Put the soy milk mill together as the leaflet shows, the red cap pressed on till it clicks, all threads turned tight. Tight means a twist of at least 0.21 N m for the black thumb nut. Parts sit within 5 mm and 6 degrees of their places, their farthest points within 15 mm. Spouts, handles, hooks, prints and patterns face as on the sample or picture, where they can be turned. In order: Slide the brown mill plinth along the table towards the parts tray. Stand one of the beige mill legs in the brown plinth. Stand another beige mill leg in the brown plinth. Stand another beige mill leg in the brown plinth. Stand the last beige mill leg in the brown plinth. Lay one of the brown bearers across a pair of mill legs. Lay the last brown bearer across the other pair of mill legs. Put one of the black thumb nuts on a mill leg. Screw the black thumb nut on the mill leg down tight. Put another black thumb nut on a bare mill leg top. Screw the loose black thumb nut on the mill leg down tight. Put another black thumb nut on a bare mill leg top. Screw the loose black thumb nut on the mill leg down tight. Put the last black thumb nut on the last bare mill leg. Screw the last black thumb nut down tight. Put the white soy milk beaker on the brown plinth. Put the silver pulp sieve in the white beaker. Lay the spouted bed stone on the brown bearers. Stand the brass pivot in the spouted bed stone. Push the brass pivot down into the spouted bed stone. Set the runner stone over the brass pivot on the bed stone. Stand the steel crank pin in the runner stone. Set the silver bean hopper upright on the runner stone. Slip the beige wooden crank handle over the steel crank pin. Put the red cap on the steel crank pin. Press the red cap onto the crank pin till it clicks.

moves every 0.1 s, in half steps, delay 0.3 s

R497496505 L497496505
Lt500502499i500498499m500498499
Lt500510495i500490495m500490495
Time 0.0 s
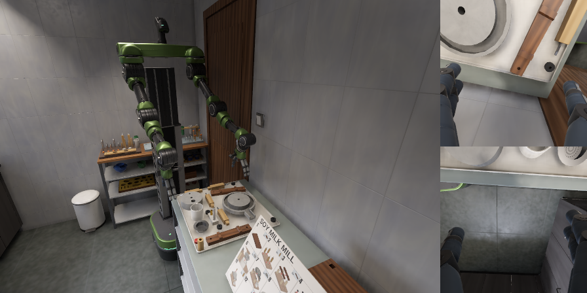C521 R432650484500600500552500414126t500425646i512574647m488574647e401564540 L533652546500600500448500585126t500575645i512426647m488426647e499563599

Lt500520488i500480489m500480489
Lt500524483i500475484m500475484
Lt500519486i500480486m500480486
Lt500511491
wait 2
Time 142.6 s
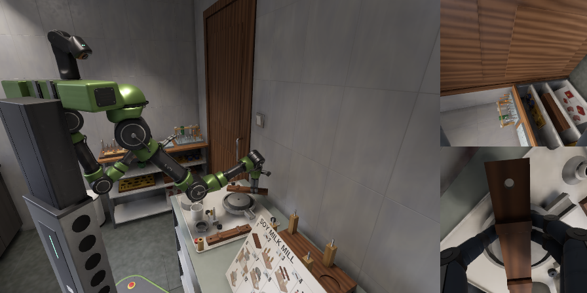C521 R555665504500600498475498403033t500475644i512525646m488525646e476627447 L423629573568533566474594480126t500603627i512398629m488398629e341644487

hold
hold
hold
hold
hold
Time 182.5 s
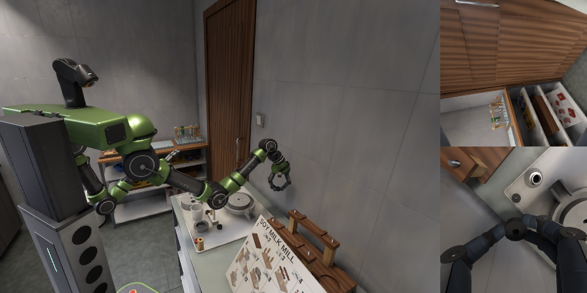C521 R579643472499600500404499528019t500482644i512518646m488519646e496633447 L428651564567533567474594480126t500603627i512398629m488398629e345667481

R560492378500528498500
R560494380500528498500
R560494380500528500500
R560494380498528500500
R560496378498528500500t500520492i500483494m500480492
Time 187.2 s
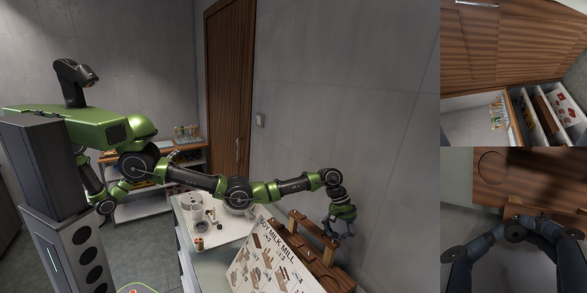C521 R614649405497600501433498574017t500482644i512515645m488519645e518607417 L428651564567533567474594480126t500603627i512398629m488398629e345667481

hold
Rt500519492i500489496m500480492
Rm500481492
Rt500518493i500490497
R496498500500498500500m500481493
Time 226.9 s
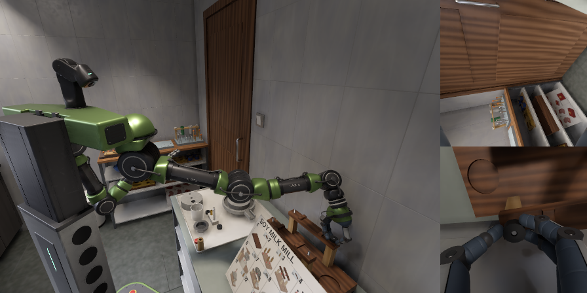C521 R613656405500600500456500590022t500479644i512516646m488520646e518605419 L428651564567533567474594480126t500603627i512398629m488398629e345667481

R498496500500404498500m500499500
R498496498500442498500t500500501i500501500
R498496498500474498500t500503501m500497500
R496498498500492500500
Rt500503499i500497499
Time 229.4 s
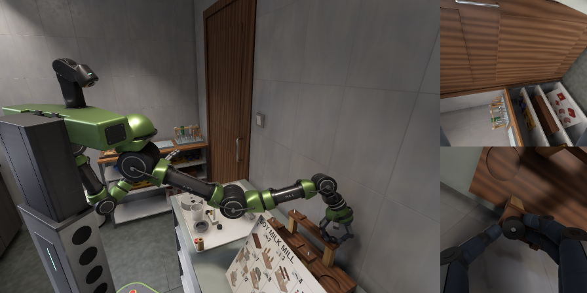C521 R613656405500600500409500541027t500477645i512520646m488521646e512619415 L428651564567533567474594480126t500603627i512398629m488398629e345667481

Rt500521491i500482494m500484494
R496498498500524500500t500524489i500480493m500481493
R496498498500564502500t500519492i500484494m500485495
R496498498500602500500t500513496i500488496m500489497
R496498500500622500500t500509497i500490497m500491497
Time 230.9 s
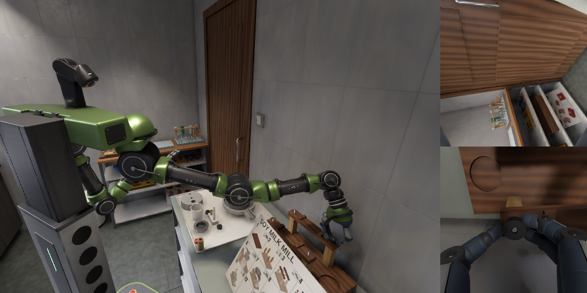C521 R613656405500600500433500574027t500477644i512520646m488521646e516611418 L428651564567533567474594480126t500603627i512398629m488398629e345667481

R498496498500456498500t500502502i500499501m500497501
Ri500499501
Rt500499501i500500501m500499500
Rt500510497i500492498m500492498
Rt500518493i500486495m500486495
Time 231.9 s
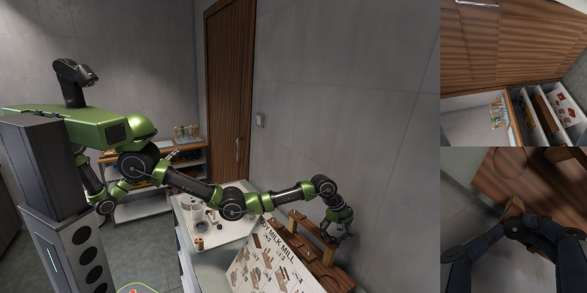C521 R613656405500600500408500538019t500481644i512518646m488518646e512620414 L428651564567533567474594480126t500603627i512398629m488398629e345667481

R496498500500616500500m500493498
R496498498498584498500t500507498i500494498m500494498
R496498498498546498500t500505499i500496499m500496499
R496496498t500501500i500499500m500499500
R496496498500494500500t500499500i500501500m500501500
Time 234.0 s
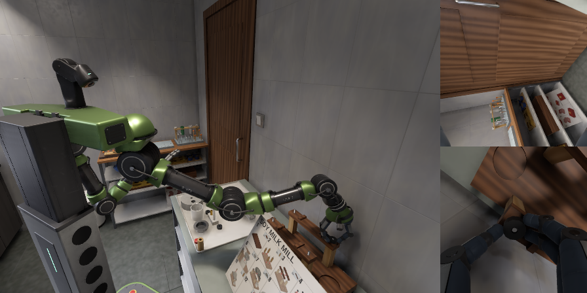C521 R613656405500600500409500541023t500479645i512519646m488520647e512619415 L428651564567533567474594480126t500603627i512398629m488398629e345667481

R496498498500598498500t500508497i500493498m500492498
R496498498498560498500t500507498i500494498m500493498
Rt500503499i500497499m500497499
R496496500t500500499i500501500m500501500
R498496500500472500500t500499500i500502500m500502500
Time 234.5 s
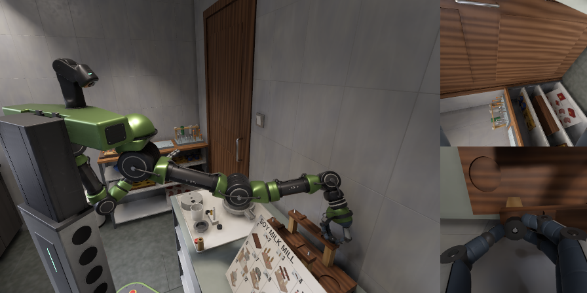C521 R613656405500600500459500591020t500481644i512518646m488518646e518605419 L428651564567533567474594480126t500603627i512398629m488398629e345667481

R498496500500434500500t500498500i500503500m500503500
R498496500500400500500t500497500i500504500m500503500
R496496500500382500500i500503500m500503500
R496496498500396498500t500500499i500501500m500501500
R498496498500430498500t500501500i500499500
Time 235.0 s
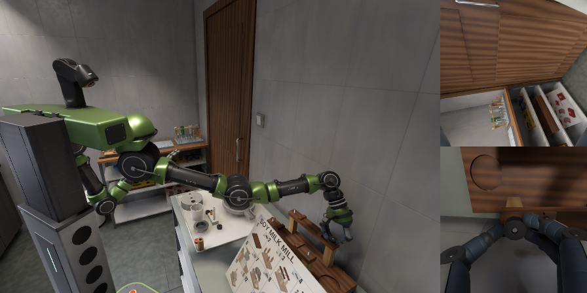C521 R613656405500600500436500577026t500478645i512521646m488521646e516612418 L428651564567533567474594480126t500603627i512398629m488398629e345667481

R498496498500466498500i500499500
Rt500500501i500500501
Rt500499501i500501500
hold
Rt500502500i500497500m500498500
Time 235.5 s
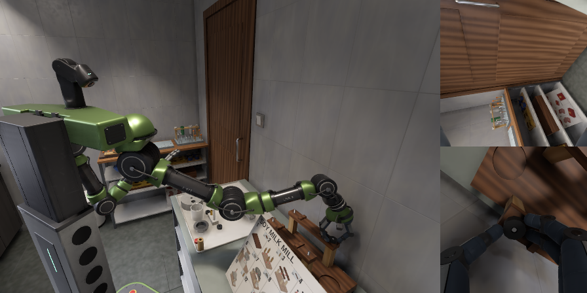C521 R613656405500600500407500537027t500478645i512522646m488523646e512620414 L428651564567533567474594480126t500603627i512398629m488398629e345667481

Rt500514495i500488497m500489497
Rt500504499i500498499m500497499
Rt500515494i500489496m500488496
R496498500500522500500t500519492i500486495m500485495
R496498500500564500500t500521490i500483494m500483494
R496498500500602500500
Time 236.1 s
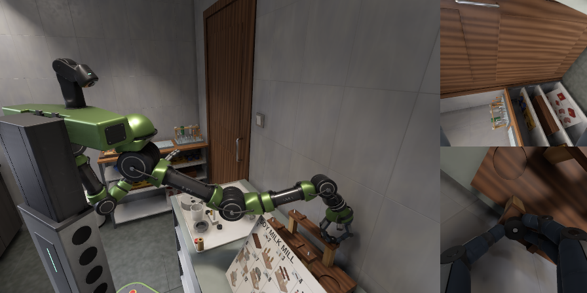C521 R613656405500600500407500537021t500481644i512519646m488519646e512620414 L428651564567533567474594480126t500603627i512398629m488398629e345667481

R496498500500622500500t500520491m500483494
R496498498500608500500t500518492
R496498498498572498500
R496498498498534498500t500509497i500492498m500491498
R496496498t500501500i500499500m500499500
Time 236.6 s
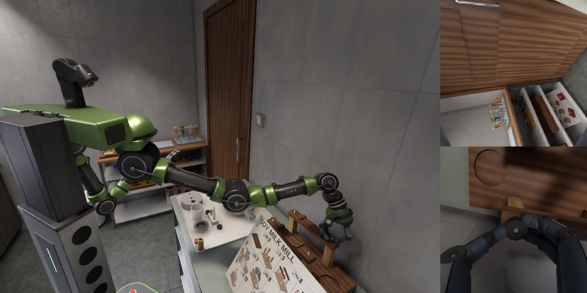C521 R613656405500600501448499585018t500483643i512518645m488519645e517608418 L428651564567533567474594480126t500603627i512398629m488398629e345666481

R498496498500482500500t500499500i500501500m500501500
R498496500500446500500t500498500i500503500m500503500
R498498500500410500500
R496498500500386500500
R496496500500388498500t500501499i500499499m500499499
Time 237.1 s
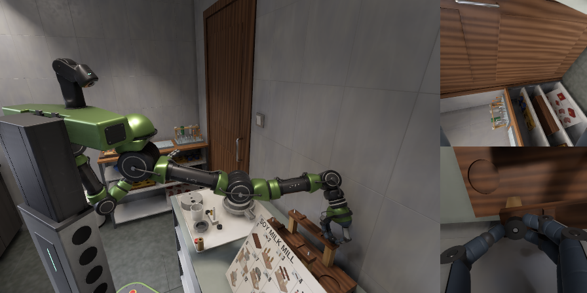C521 R613656405500600500452500588023t500480644i512520646m488520646e518607419 L428651564567533567474594480126t500603627i512398629m488398629e345667481

R498496498500418498500t500502499i500499500m500499500
R498496498500456498500
Rm500499500
R496498498500496500500
hold
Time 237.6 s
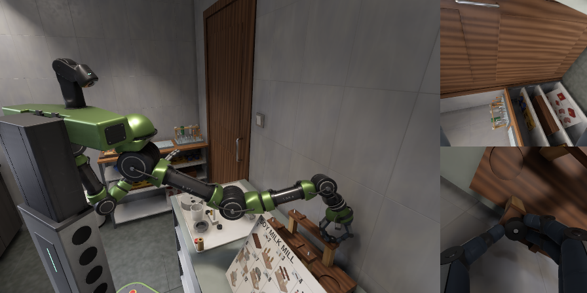C521 R613656405500600500408500538024t500480643i512521646m488522646e512619415 L428651564567533567474594480126t500603627i512398629m488398629e345667481

Rt500497502i500500501m500500501
Rt500511497i500490497m500490497
Rt500520492i500483494m500483494
Rt500515494i500487496m500487496
R498496500500512500500t500515494i500488496m500486496
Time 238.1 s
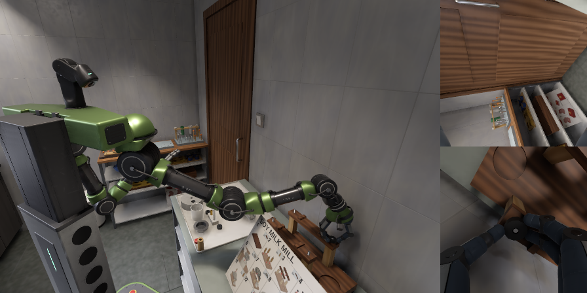C521 R613656405500600500407500537020t500482644i512519646m488520646e512620414 L428651564567533567474594480126t500603627i512398629m488398629e345667481

R496496500500550500500t500516493i500486495m500485495
R496498500500592500500
R496498500500620498500t500515494i500487496
R498498500500616498500t500517493i500486495m500484494
R496498498498582498500t500518492i500485495m500483494
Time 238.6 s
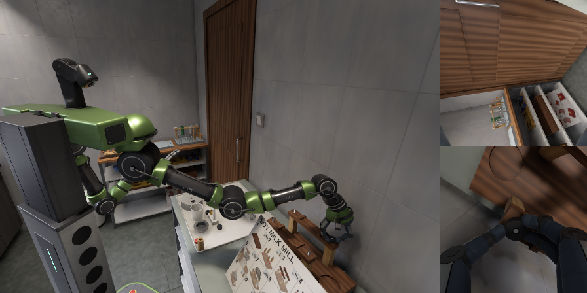C521 R613656405499600501424499565019t500483643i512518645m488519646e513617416 L428651564567533567474594480126t500603627i512398629m488398629e345667481

R496498498498544500500t500512495i500490496m500489496
R496496498t500503499i500498499m500497499
R498496498500494500500t500499500i500501500m500501500
R498496500500456500500t500498500i500502500m500502500
R496496500500420500500t500498500i500502500m500502500
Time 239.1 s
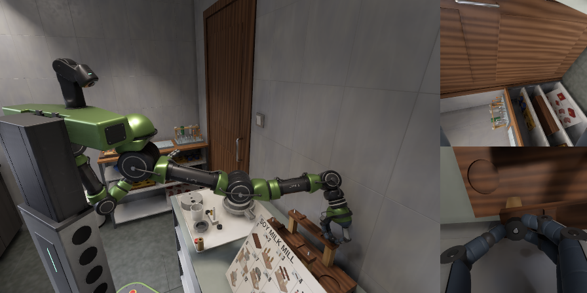C521 R613656405500600500461500592019t500482643i512518645m488519646e519603419 L428651564567533567474594480126t500603627i512398629m488398629e345667481

R496496500500392500500m500502500
R496496498500382498500t500501500i500499500m500500499
R498496498500408498500i500499500m500499500
R498498498500444498500
Rt500502499
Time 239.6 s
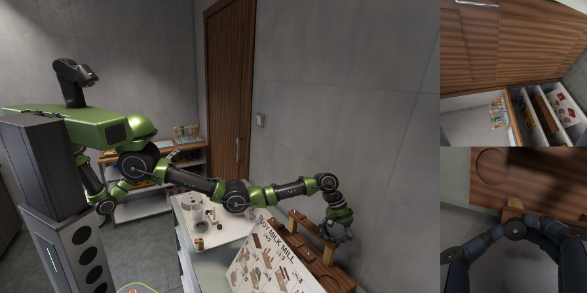C521 R613656406499600500419499558025t500479644i512521646m488522646e514617416 L428651564567533567474594480126t500603627i512398629m488398629e345667481

hold
hold
Rt500500501i500499500m500498500
Rt500513496i500488496m500488496
Rt500524489i500479492m500478492
Rt500530483i500475489m500475489
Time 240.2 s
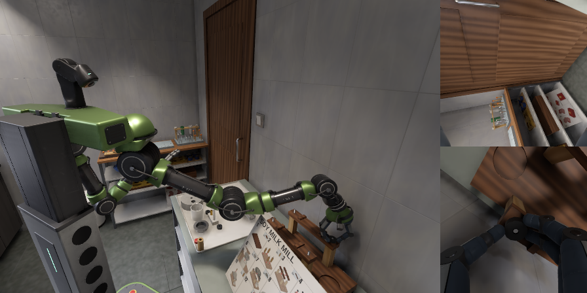C521 R613656405500600500407500537023t500480643i512520646m488521646e512620414 L428651564567533567474594480126t500603627i512398629m488398629e345667481

R496496498500504500500t500527485i500478491m500476490
R496496498500538500500t500527486i500478491m500476490
R496496498500580500500t500525487
R498498500500614498500t500525488m500477491
R498498500500622498500t500524488i500479492
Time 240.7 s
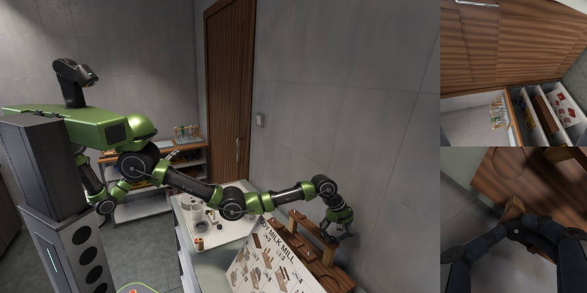C521 R613656405499600500409499541018t500484642i512517645m488519645e512619415 L428651564567533567474594480126t500603627i512398629m488398629e345667481

R498498498498594498500
R496498498498556498500t500519491i500483494m500482493
R496496498t500508497i500493498m500493498
R496496500500502500500t500499500i500501500m500501500
R498496500500468500500t500498500i500502500m500502500
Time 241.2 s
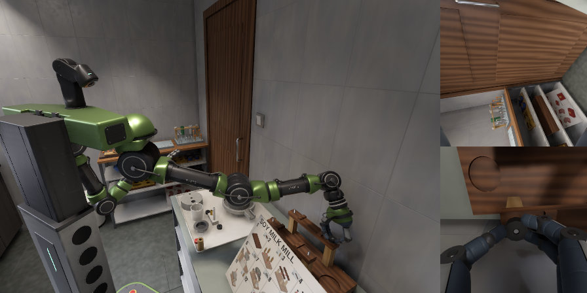C521 R613656405500600500459500591018t500483643i512517645m488519645e519604419 L428651564567533567474594480126t500603627i512398629m488398629e345667481

R498496500500430500500i500502500m500502500
R496498500500398500500
R496496500500382498500t500502500i500499500m500499500
R496496498500398498500
R498496498500434498500
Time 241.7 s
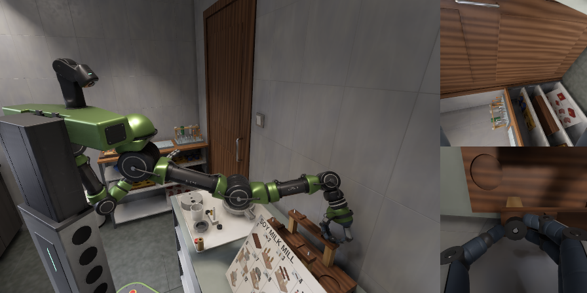C521 R613656405499600500434499575024t500480643i512520646m488522646e516612418 L428651564567533567474594480126t500603627i512398629m488398629e345667481

R498496500500470498500t500503499
Rm500497499
R496498498
R496498498500500500500t500500501i500501500m500500501
Rt500509497i500491497m500490497
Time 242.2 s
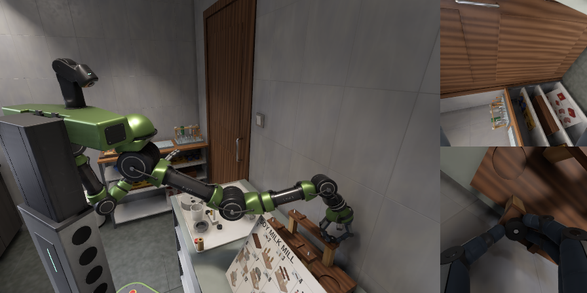C521 R613656406500600500407500537023t500481643i512520646m488522646e512620414 L428651564567533567474594480126t500603627i512398629m488398629e345667481

Rt500522490i500480493m500480493
Rt500531483i500473488m500473488
Rt500529484i500476490
R496496498500526500500t500528485m500475489
R496496498500568500500t500526487i500478491m500476490
R496498498500606500500t500525487
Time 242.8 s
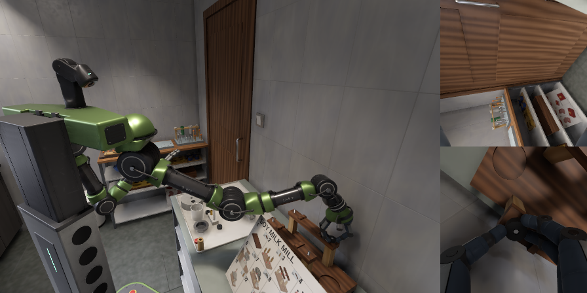C521 R613656405500600500407500537018t500483642i512517645m488520646e512620414 L428651564567533567474594480126t500603627i512398629m488398629e345667481

R498498500500624500500t500524488i500479492m500477491
R498498498498604498500i500480492m500478491
R496498498498566498500t500522490i500481493m500479492
R496498498498530498500t500511496i500491497m500490497
R496496500t500499500i500499500m500500501
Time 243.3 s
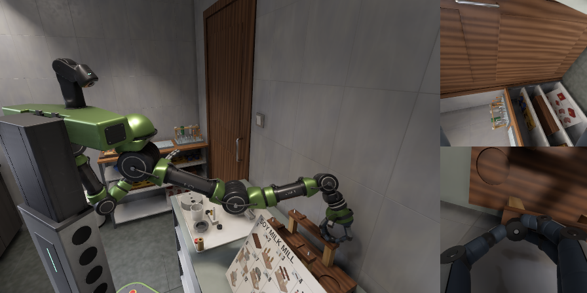C521 R613656405499600501443499582018t500483642i512517645m488520646e518607418 L428651564567533567474594480126t500603627i512398629m488398629e345666481

R498496500500480500500t500499500i500501500m500502500
R498496500500442500500t500498500i500502500m500502500
R496498500500406500500
R496498500500384500500
R496496498500386498500
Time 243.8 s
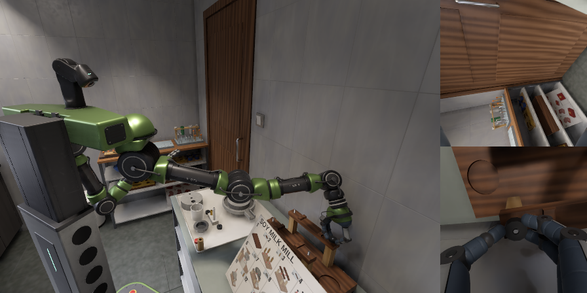C521 R613656405500600500451500587023t500480643i512519646m488522646e518607419 L428651564567533567474594480126t500603627i512398629m488398629e345667481

R498496498500420498500t500501499
hold
R498496500500488498500
hold
hold
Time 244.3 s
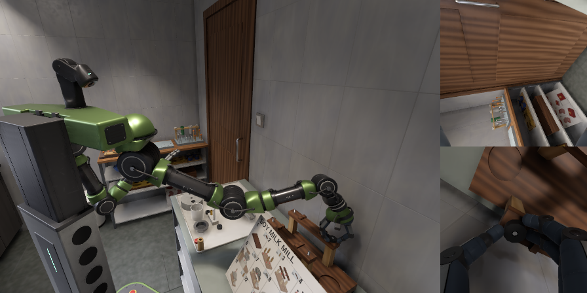C521 R613656405500600500408500539024t500479643i512519646m488522646e512619414 L428651564567533567474594480126t500603627i512398629m488398629e345667481

Rt500502500
R496498500t500495503i500502501m500497501
R496498502t500504500i500495499m500493498
R496498504500514500500t500518493i500484494m500483494
R496498502500552502500t500533483i500472488m500474488
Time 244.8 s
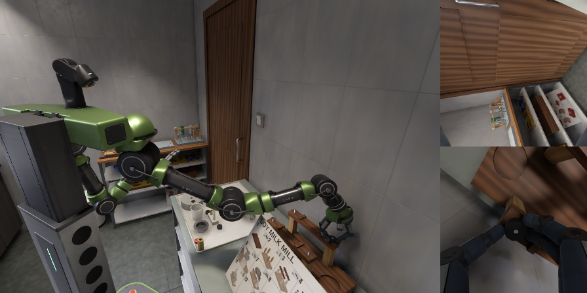C521 R613656405501600500407500537025t500479643i512520646m488522646e512620414 L428651564567533567474594480126t500603627i512398629m488398629e345667481

R496498500500592502500
R496498498500618500500t500528485m500477490
R496496498498616498500t500526487i500476490m500478491
R496496496498582498500i500477490m500479491
R496496496498546500500t500517493i500484495m500486495
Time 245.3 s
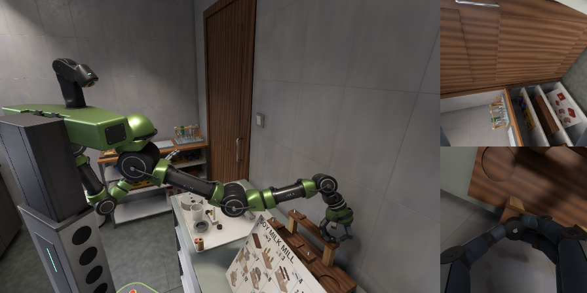C521 R613657406499600501430499572018t500482643i512517645m488517645e515614417 L428651564567533567474594480126t500603627i512398629m488398629e345667481

Rt500504499i500496499m500496499
R496494496500494500500t500499500i500501500m500501500
R496496498500456500500t500498500i500502500m500502500
R496496500500420500500
R496498500500392498500
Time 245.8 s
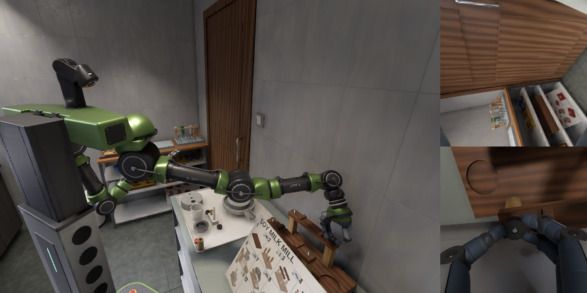C521 R613656405500600500461500592021t500480644i512519646m488518645e519603419 L428651564567533567474594480126t500603627i512398629m488398629e345667481

R496496500500382498500t500502499i500499499m500499499
R498496498500408498500
R498496498500444498500t500503499
Ri500499500m500498500
Rt500503499i500498500
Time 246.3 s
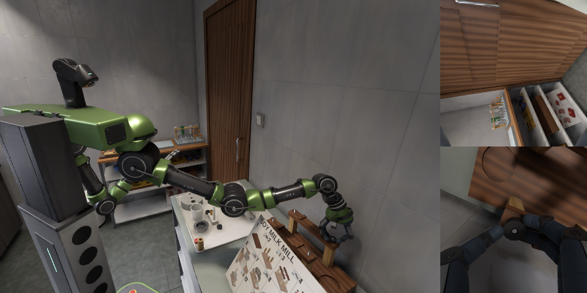C521 R613656405500600500411500546024t500479643i512520645m488520645e512619415 L428651564567533567474594480126t500603627i512398629m488398629e345667481

Rm500498500
R496498498500500500500t500500501i500499500m500499500
Rt500511497i500490497m500491497
Rt500520492i500483494m500484494
Rt500522491i500482494m500483494
R498498500500504500500t500521491i500482493m500483494
R496498500500538500500
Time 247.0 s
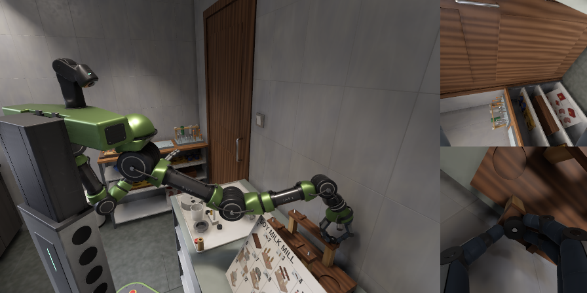C521 R613656405500600500407500537021t500480643i512519645m488518645e512620414 L428651564567533567474594480126t500603627i512398629m488398629e345667481

R496498498500580500500
R496498498500614500500t500520492i500482494
R498498498500622500500
R498500498498594498500t500523489i500479492m500481493
R496500498498556498500t500520491i500482493m500484494
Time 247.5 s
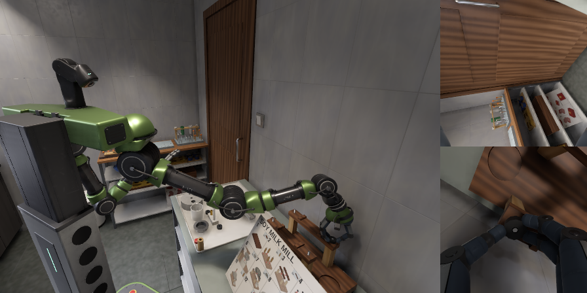C521 R613656405499600501426499567019t500482643i512519645m488517645e514615417 L428651564567533567474594480126t500603627i512398629m488398629e345667481

R496498500t500508497i500493498m500494498
R496496500500504500500t500499500i500501500m500501500
R498498500500468500500t500498500i500502500m500502500
R498498500500430500500t500498500i500502500m500502500
R496498500500398500500
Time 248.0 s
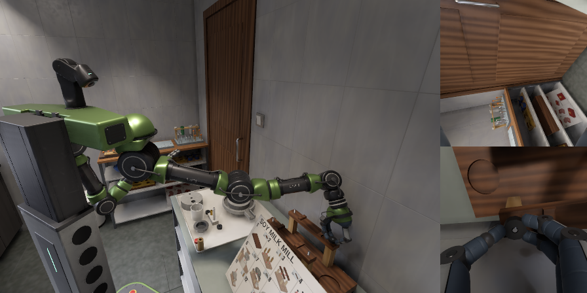C521 R613656405500600500461500592020t500481643i512519646m488517645e519603419 L428651564567533567474594480126t500603627i512398629m488398629e345667481

R496496500500382498500t500501500i500499500m500499500
R496496498500398498500t500502500
R498496498500434498500
R498496500500468498500t500503499
Rt500503499m500498499
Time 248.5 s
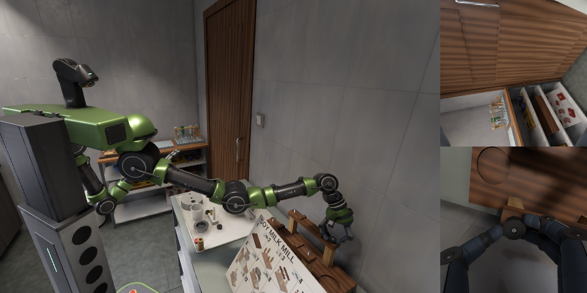C521 R613656405499600500417499555025t500478644i512521646m488519645e513618415 L428651564567533567474594480126t500603627i512398629m488398629e345667481

Rt500503499
Rt500500501i500502501m500501501
Rt500506499i500494499m500495499
Rt500512496i500489496m500490497
R496498498500528500500t500514495i500488496m500488496
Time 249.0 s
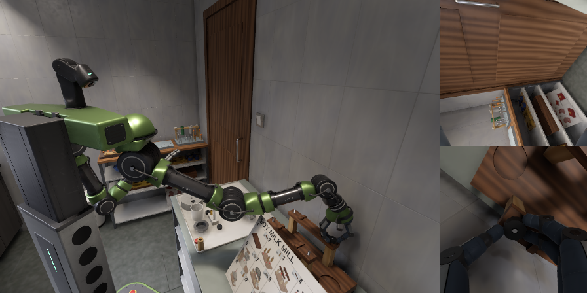C521 R613656405500600500407500536024t500479644i512520646m488520646e512620414 L428651564567533567474594480126t500603627i512398629m488398629e345667481

R496498498500568500500t500516494i500487495m500487496
R496498498500606500500t500518493i500485495m500486495
R496498500500624500500t500519492i500484494m500485495
R496498500498604500500t500521490i500482493m500483493
R496498498498568500500t500522490
Rt500511496i500491497m500492497
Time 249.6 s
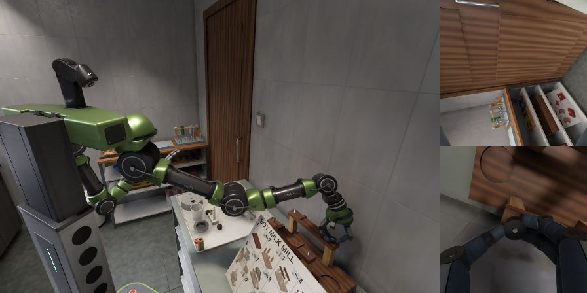C521 R613657405500600501436499577020t500481643i512518646m488517645e515613418 L428651564567533567474594480126t500603627i512398629m488398629e345667481

R496496498500510500500t500499500i500500501m500500501
R496496500500480500500t500498500i500502500m500502500
R496496500500442500500t500497500i500502500m500502500
R496498500500406500500t500499500
R496496500500384500500
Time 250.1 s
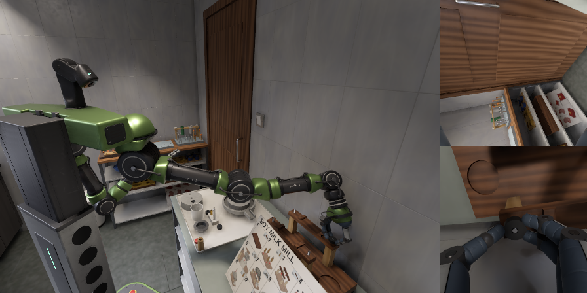C521 R613656405500600500459500591023t500479644i512520646m488519646e519604419 L428651564567533567474594480126t500603627i512398629m488398629e345667481

R498496498500390498500t500502500i500499500m500499500
R498496498500422498500m500499500
R498498500500460498500
hold
Rt500504499
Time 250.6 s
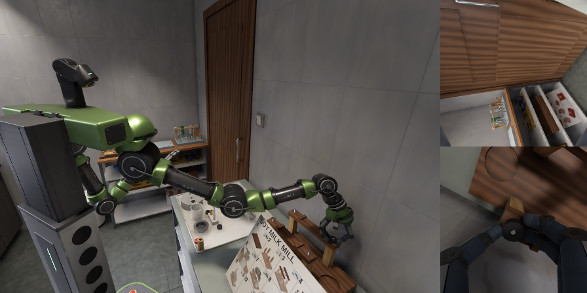C521 R613656405500600500410500543025t500478644i512520646m488519645e512619415 L428651564567533567474594480126t500603627i512398629m488398629e345667481

hold
Rt500501500i500499500
R496498500500500500500t500515495i500488496m500489496
Rt500527488i500478492m500479492
Rt500533483i500475489m500474489
R494496502500516500500t500529484i500484492
R494498502500556500500t500528486i500486494m500474489
